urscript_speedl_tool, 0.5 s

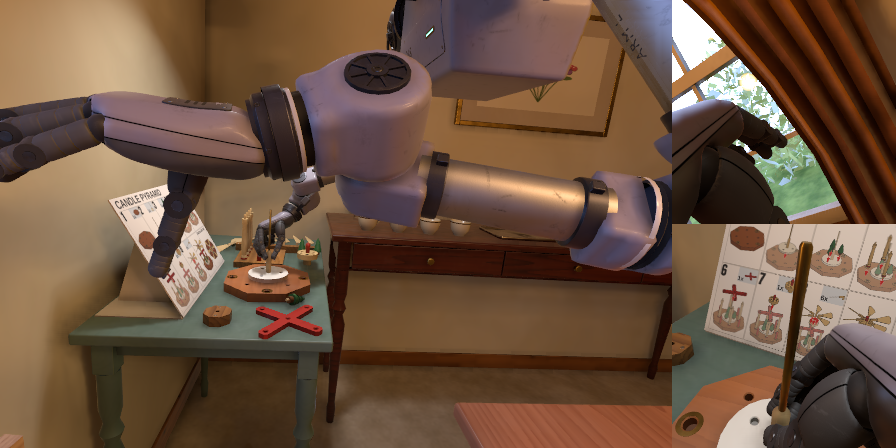R -169 312 1014, 6 87 -49, -99 -2 -15, 7, tips 15 34 124, 21 56 126, 5 58 125, -12 43 56, -28 40 51. L -175 64 261, -61 79 -1, 76 58 29, 96, tips 15 12 123, 26 -105 124, 5 -106 125, -16 -106 122, -40 -102 103. Base. Camera 406, 2 20 98, 100 -7 0

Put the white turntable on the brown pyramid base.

speedl(in_tool([-0.001, 0.000, 0.001, 0.00, 0.00, 0.00]), a=5) # right
rq_move(193) # right
set_thumb([-0.004, -0.047, 0.009]) # right
set_index([0.004, 0.036, 0.005]) # right
set_middle([0.000, 0.032, 0.006]) # right
set_ring([0.000, 0.000, 0.004]) # right
set_little([0.000, 0.000, 0.003]) # right
speedl(in_tool([0.000, 0.000, 0.000, 0.00, 0.00, 0.00]), a=5) # left
rq_move(0) # left
set_thumb([0.000, 0.000, 0.000]) # left
set_index([0.000, 0.000, 0.000]) # left
set_middle([0.000, 0.000, 0.000]) # left
set_ring([0.000, 0.000, 0.000]) # left
set_little([0.000, 0.000, 0.000]) # left
set_base([0.000, 0.000, 0.000])
